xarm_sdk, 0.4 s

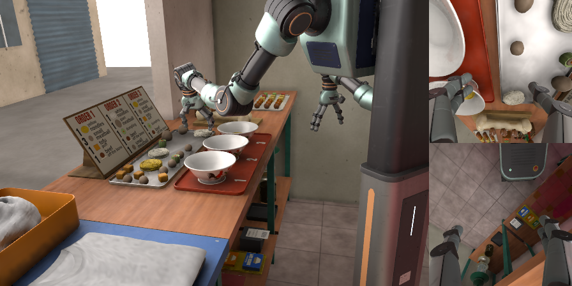R 389 -223 917, 0 0 -100, 0 100 0, 126, tips 0 -75 146, 12 74 147, -12 74 147. L 624 262 948, 20 -24 -95, 77 64 0, 97, tips 0 58 145, 12 -56 146, -12 -56 147. Base. Camera -708 861 1380, 84 -42 -33, -47 -88 -5
right.set_servo_cartesian([388.7, -223.2, 917.4, 180.0, -0.1, -180.0])
right.set_gripper_position(850)
right.move_thumb(0.0, -74.9, 145.6)
right.move_index(11.5, 73.6, 146.7)
right.move_middle(-11.5, 73.6, 146.7)
left.set_servo_cartesian([623.7, 262.0, 947.5, -179.7, 18.2, 129.9])
left.set_gripper_position(651)
left.move_thumb(0.0, 57.5, 145.5)
left.move_index(11.5, -56.2, 146.4)
left.move_middle(-11.5, -56.2, 146.6)
base.move(0.0, 0.0, 0.0)

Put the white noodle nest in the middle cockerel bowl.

right.set_servo_cartesian([388.7, -223.1, 917.3, 180.0, -0.1, -180.0])
left.set_servo_cartesian([637.3, 364.9, 939.8, -180.2, 19.0, 146.2])
left.set_gripper_position(655)
left.move_thumb(0.0, 57.5, 145.4)
left.move_index(11.5, -56.6, 146.4)
left.move_middle(-11.5, -56.6, 146.6)
base.move(0.0, -0.1, 0.0)
